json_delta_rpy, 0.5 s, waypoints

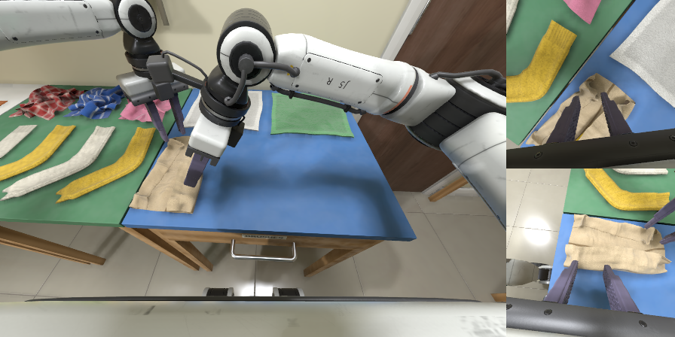R 376 127 883, 1 46 -89, 100 -8 -3, 49. L 533 230 858, 0 9 -100, 70 -71 -6, 41. Base. Head 0 52. Camera 146 0 1182, 62 0 -78, 0 -100 0

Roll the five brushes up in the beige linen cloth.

{"right": {"position": {"x": -22.1, "y": 119.3, "z": -31.1}, "rotation": {"roll": 3.0, "pitch": -0.1, "yaw": -0.5}, "grip": 0.33}, "left": {"position": {"x": 7.0, "y": -0.2, "z": -6.2}, "rotation": {"roll": -4.7, "pitch": -0.5, "yaw": 34.1}}, "head": {"pan": 0.1, "tilt": 0.0}}
